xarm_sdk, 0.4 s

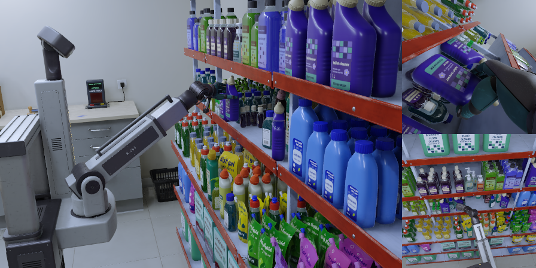R 731 244 481, 97 6 -22, -6 100 -1, 83, tips 14 3 122, 22 101 120, 5 100 123, -12 104 120, -28 101 99. Base. Camera 167 -1565 832, 21 94 -27, 97 -23 -4
arm.set_servo_cartesian([731.2, 243.5, 480.9, -177.9, 77.6, -174.5])
arm.set_gripper_position(757)
arm.move_thumb(13.9, 2.6, 122.1)
arm.move_index(21.9, 100.8, 119.9)
arm.move_middle(4.8, 100.3, 123.2)
arm.move_ring(-12.1, 104.3, 119.7)
arm.move_little(-28.2, 100.8, 98.8)
base.move(0.0, 0.0, 0.0)

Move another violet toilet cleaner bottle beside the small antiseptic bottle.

arm.set_servo_cartesian([744.3, 286.0, 472.4, -173.5, 77.4, -171.3])
arm.set_gripper_position(622)
arm.move_thumb(12.7, 37.1, 117.7)
arm.move_index(20.9, 83.7, 123.0)
arm.move_middle(4.6, 88.6, 123.3)
arm.move_ring(-12.1, 100.3, 120.9)
arm.move_little(-28.2, 99.8, 99.8)
base.move(0.2, 0.1, 0.0)
